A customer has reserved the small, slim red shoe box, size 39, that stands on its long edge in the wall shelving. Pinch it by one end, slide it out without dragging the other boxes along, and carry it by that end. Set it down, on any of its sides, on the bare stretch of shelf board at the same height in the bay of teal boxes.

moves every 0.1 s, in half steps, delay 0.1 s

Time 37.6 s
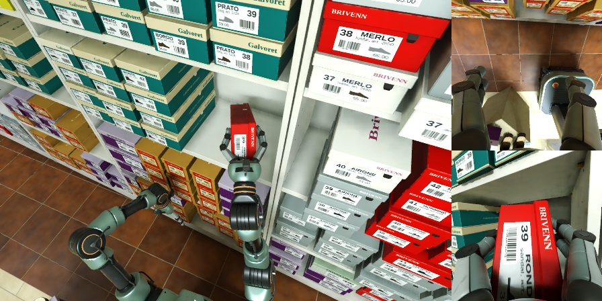C551 R506646384501466594600500498062t500457645i512537647m488536646e516743312 L417808392500600500589500454126t500575645i512426647m488426647e370725331

R505520564513492501500
R503524564511492500500
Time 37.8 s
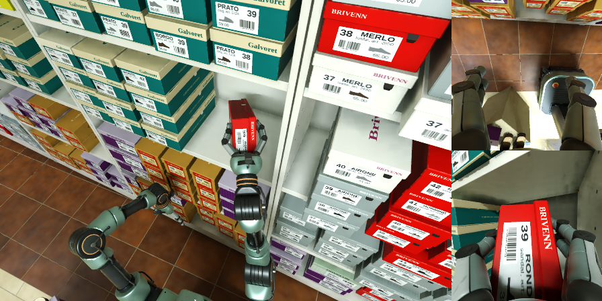C551 R507648391498463593600500502062t500457645i512537647m488536646e516746314 L417808392500600500589500454126t500575645i512426647m488426647e370725331

R504524555508494501500
R506524543504494500500
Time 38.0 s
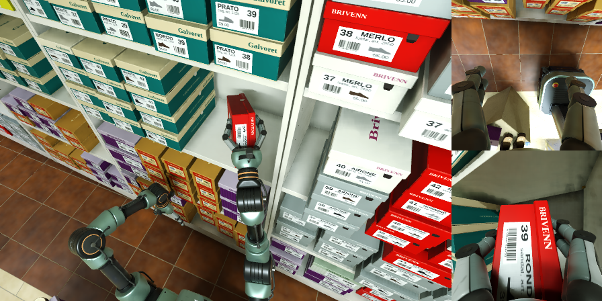C551 R507651397496461592600500504062t500457645i512537647m488536646e516747315 L417808392500600500589500454126t500575645i512426647m488426647e370725331

R504518512494496500500
R505514483483500500500
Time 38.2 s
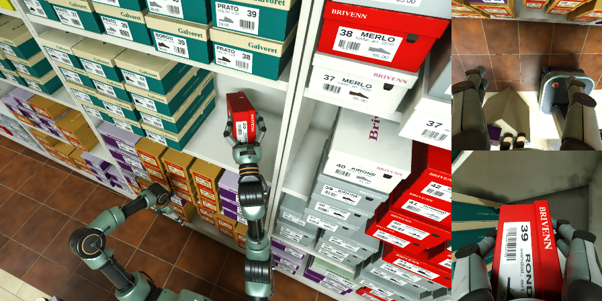C551 R507655403494461592600499507062t500457645i512537647m488536646e517749316 L417808392500600500589500454126t500575645i512426647m488426647e370725331

R505520472478500500500
R506536485479500498500
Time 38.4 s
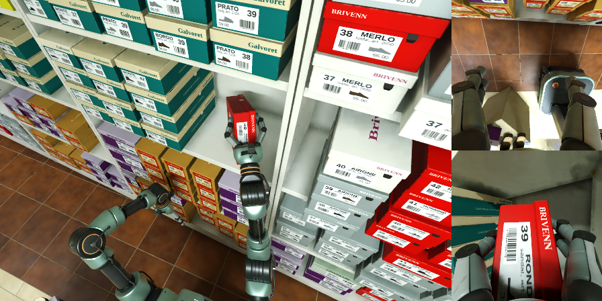C551 R508656402494467594600500506062t500457645i512537647m488536646e517748316 L417808392500600500589500454126t500575645i512426647m488426647e370725331

R509548510483500500500
R507554525485500500500
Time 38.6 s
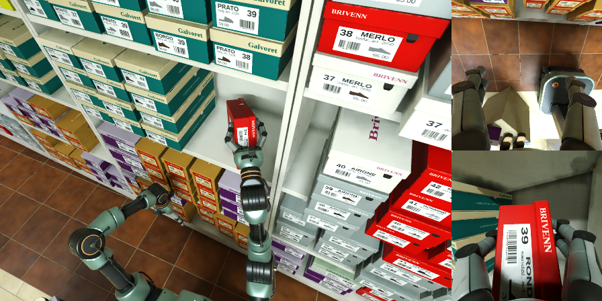C551 R508660399494475597600499506062t500457645i512536647m488536647e518750316 L417807391500600500589500454126t500575645i512426647m488426647e370725331

R506554528485500500500
R507552526485500500500
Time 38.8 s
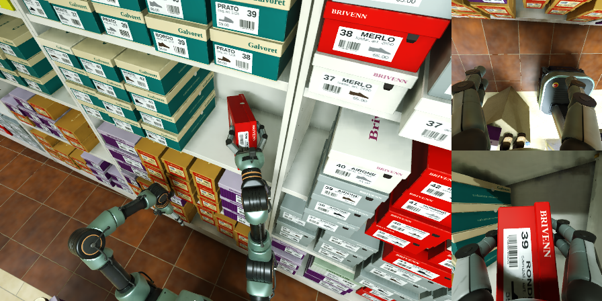C551 R509665401494479598600499506062t500457645i512536646m488536647e518752318 L417808392500600500589500454126t500575645i512426647m488426647e370725332

R508548523487500499500
R506546522487500499500
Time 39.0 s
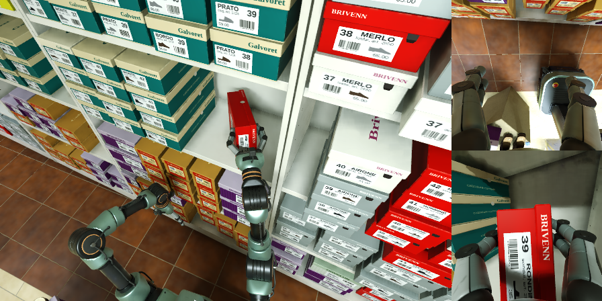C551 R509670404494483598600500506062t500457645i512536646m488536647e518755319 L417808392500600500589500454126t500575645i512426647m488426647e370725332

R505544519487500499500
R505542519487500499500
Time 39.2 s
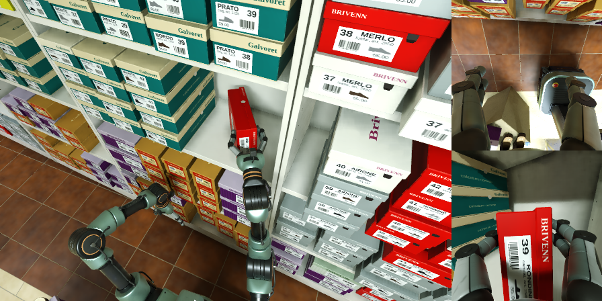C551 R510674406493486599600499507062t500457645i512536646m488536647e518756320 L417808392500600500589500454126t500575645i512426647m488426647e370725332

R505540515487500499500
R506538511486500499500
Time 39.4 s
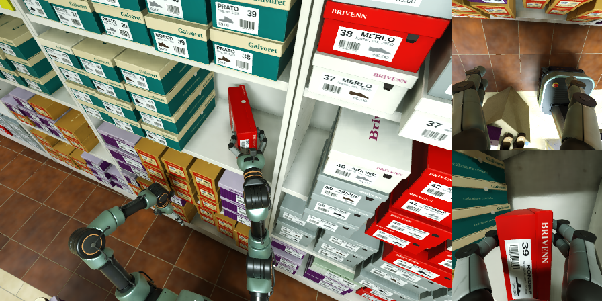C551 R510680409493490599600500507062t500457645i512536646m488536647e518759321 L417808392500600500589500454126t500575645i512426647m488426647e370725332

R504524506489500500500
R502506501494500500500
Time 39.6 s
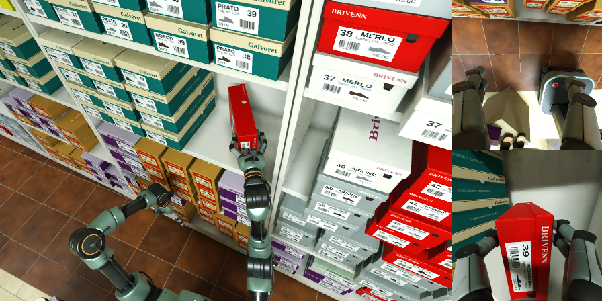C551 R511684410493495600600499507062t500457645i512536646m488536647e519760322 L417808392500600500589500454126t500575645i512426647m488426647e370725331

hold
hold
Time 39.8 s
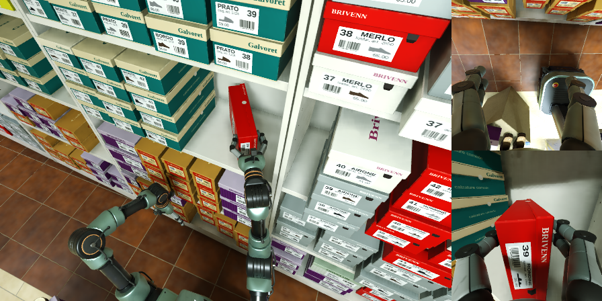C551 R511684410493496600600500507062t500457645i512536646m488536647e519760321 L417807392500600500589500454126t500575645i512426647m488426647e370725332

R501502498496500500500t500526495i500480496m500479495
Rt500509499i500493499m500493499
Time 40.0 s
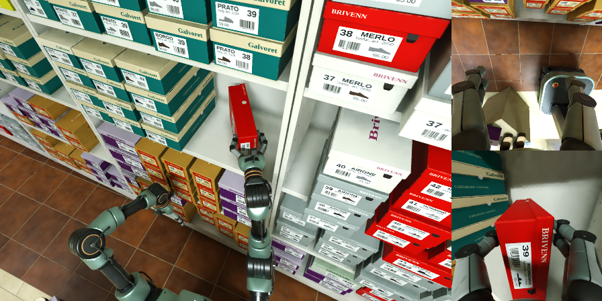C551 R511684410493496600600500507062t500457645i512536646m488536647e519760321 L417808392500600500589500454126t500575645i512426647m488426647e370725332

Rt500499500i500501500m500501500
Rt500498500i500502500m500502500
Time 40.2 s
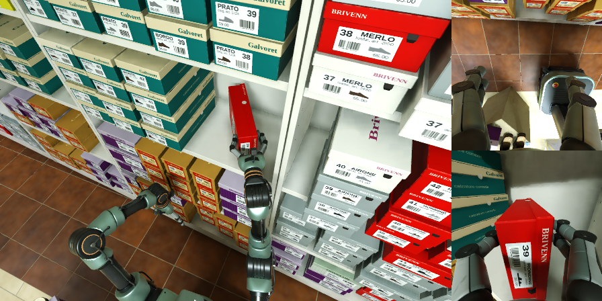C551 R511684410493497600600500507064t500456645i512537646m488537648e519759321 L417808392500600500589500454126t500575645i512426647m488426647e370725332

R501502498t500497500i500502500m500503500
R501500498t500497500i500503500m500503500
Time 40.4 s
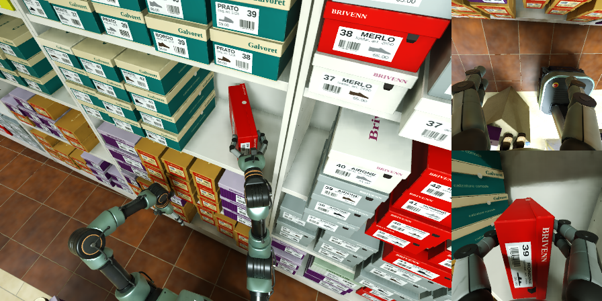C551 R511685410493497600600500507067t500454645i512539646m488538647e519759321 L417808392500600500589500454126t500575645i512426647m488426647e370725332

Rt500489500i500514500m500514499
Rt500483500i500520500m500520499
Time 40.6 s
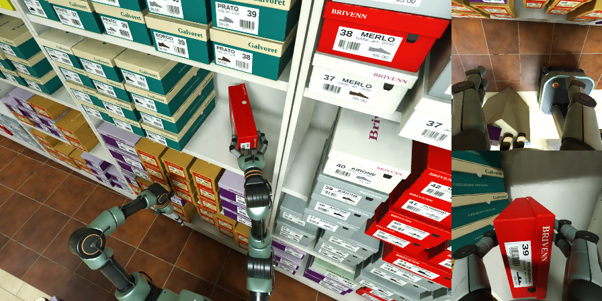C551 R511685410493498600600500507071t500452645i512540646m488541648e519759321 L417808392500600500589500454126t500575645i512426647m488426647e370725332

Rt500489500
Rt500496500i500509500
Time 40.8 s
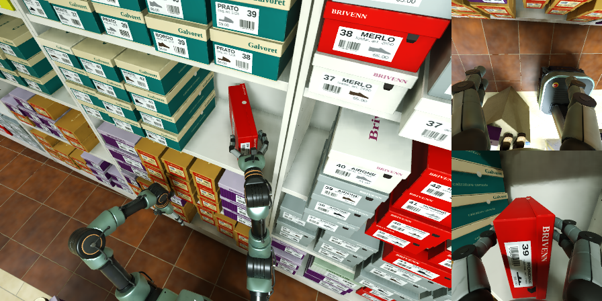C551 R511685410493498600600500507096t500441645i512554647m488554647e519759321 L417808392500600500589500454126t500575645i512426647m488426647e370725331

hold
Rm500501500
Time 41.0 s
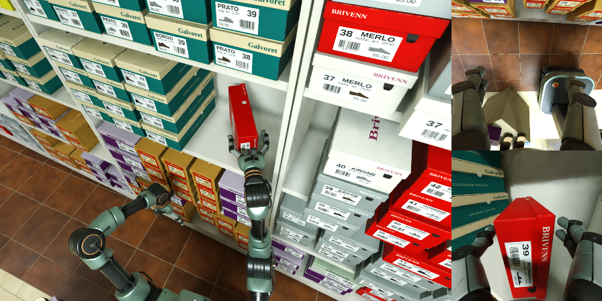C551 R511685410493498600600500507102t500440646i512559646m488559647e519759321 L417808392500600500589500454126t500575645i512426647m488426647e370725331

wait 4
R501500496
hold
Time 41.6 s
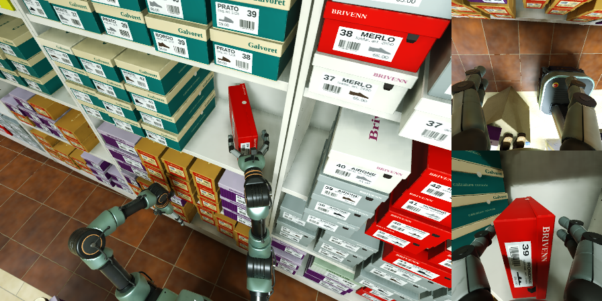C551 R511685410493498600600500507103t500440645i512560647m488559647e519759321 L417808392500600500589500454126t500575645i512426647m488426647e370725331

hold
R499498497
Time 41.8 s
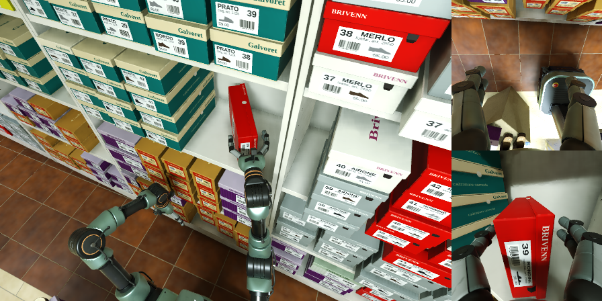C551 R511685410493498600600500507103t500440645i512559647m488559647e519759321 L417808392500600500589500454126t500575645i512426647m488426647e370725331

hold
hold
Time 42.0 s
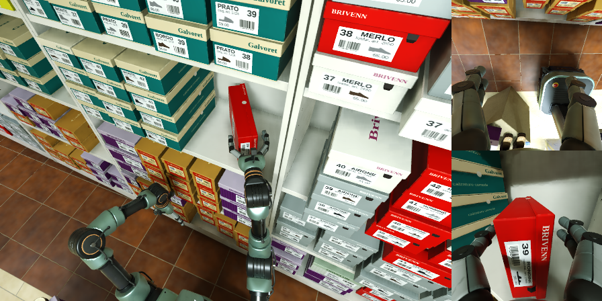C551 R511685410493498600600500507103t500440645i512559647m488559647e518759321 L417808392500600500589500454126t500575645i512426647m488426647e370725331

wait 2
R499498497
hold
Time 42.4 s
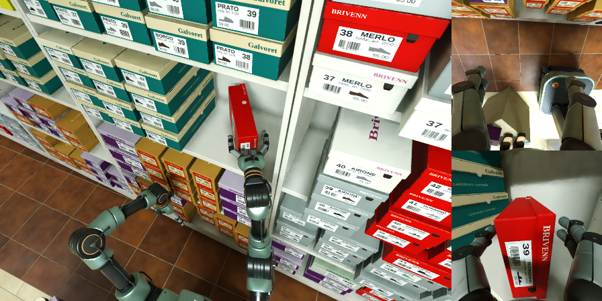C551 R511685410493498600600500507103t500440645i512560647m488559647e518759321 L417808392500600500589500454126t500575645i512426647m488426647e370725331

R499498491
R503498471
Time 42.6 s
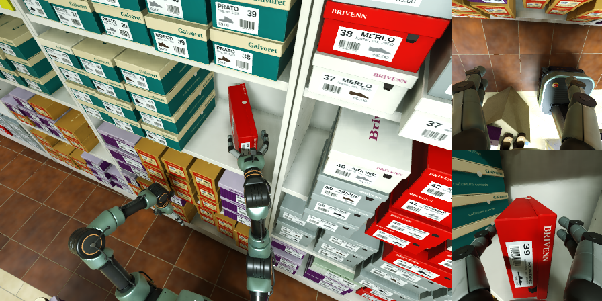C551 R510685410493498600600500507103t500440645i512560647m488559647e518760321 L417808392500600500589500454126t500575645i512426647m488426647e370725331

R503498449
R505498438
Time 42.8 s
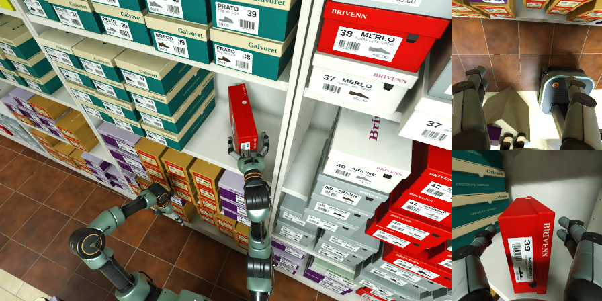C551 R511685407493498600600500507103t500440645i512559647m488559647e518760322 L417808392500600500589500454126t500575645i512426647m488426647e370725331

R505496433
R506498436
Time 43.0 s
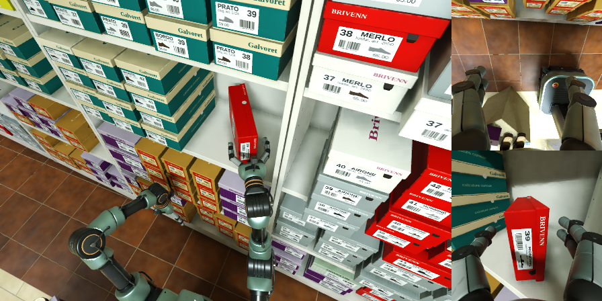C551 R511685399493497600600500507103t500440645i512559647m488559647e520764323 L417808392500600500589500454126t500575645i512426647m488426647e370725331

R506498431
R506500425
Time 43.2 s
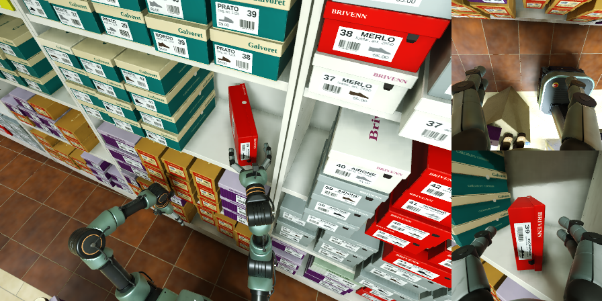C551 R511685392493497600600500507103t500440645i512559647m488559647e520765323 L417808392500600500589500454126t500575645i512426647m488426647e370725331

R505500422500502500500
R503498449
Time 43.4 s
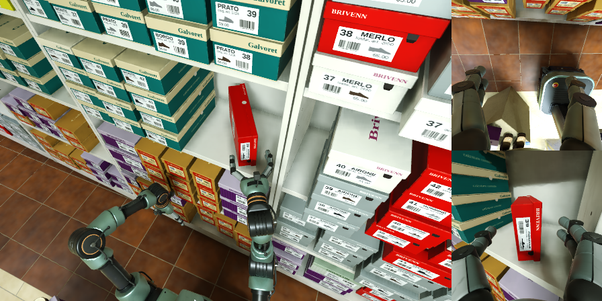C551 R512685384494497600600500506103t500440645i512559647m488559647e521766323 L417808392500600500589500454126t500575645i512426647m488426647e370725332

hold
hold
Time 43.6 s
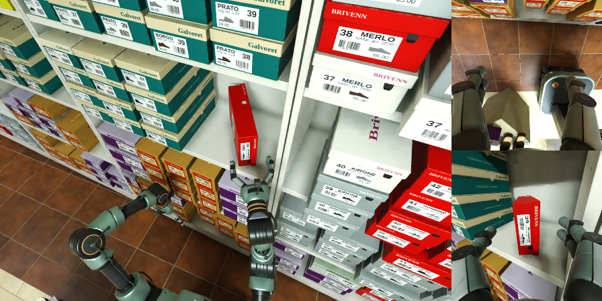C551 R512685381494497600600500506103t500440645i512559647m488559647e522766323 L417808392500600500589500454126t500575645i512426647m488426647e370725332

hold
hold
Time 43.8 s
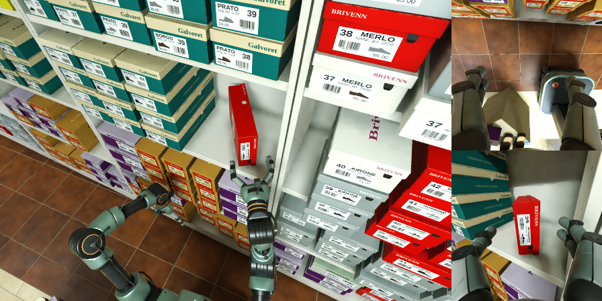C551 R512685382494497600600500506103t500440645i512559647m488559647e522765323 L417808392500600500589500454126t500575645i512426647m488426647e370725332

hold
hold
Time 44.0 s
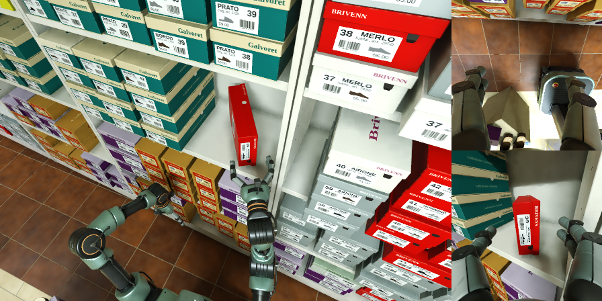C551 R512685382494497600600500506103t500440645i512559647m488559647e522765323 L417808392500600500589500454126t500575645i512426647m488426647e370725332

hold
hold
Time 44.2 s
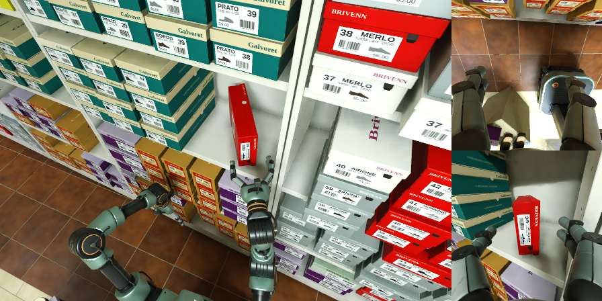C551 R512685382494497600600500506103t500440645i512559647m488559647e522765323 L417808392500600500589500454126t500575645i512426647m488426647e370725332

hold
hold
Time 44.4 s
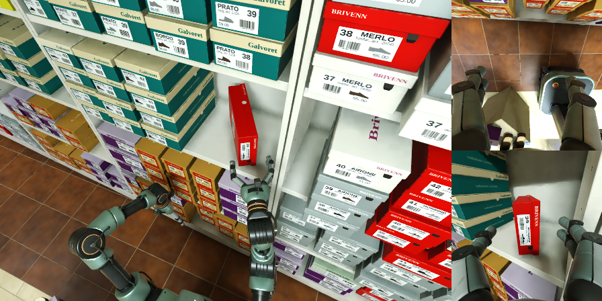C551 R512685382494497600600500506103t500440645i512559647m488559647e522765323 L417808392500600500589500454126t500575645i512426647m488426647e370725332

done
